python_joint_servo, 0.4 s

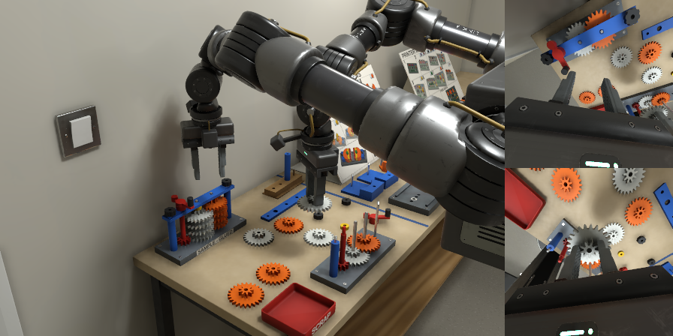R joints 108 -7 -108 96 -68 16 -44, 450 42 964, 0 0 -100, 84 -54 0, 30. L joints 109 3 -126 55 -71 34 104, 660 155 1003, 0 0 -100, -61 -80 0, 45. Torso joints 730. Base. Camera -69 867 1487, 58 -69 -42, -77 -64 -2
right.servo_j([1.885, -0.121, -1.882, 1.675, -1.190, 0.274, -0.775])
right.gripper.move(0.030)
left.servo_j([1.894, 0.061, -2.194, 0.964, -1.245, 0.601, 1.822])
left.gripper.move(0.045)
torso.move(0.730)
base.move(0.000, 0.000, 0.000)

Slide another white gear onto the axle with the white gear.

right.servo_j([1.909, -0.073, -1.876, 1.966, -1.139, 0.193, -1.078])
right.gripper.move(0.000)
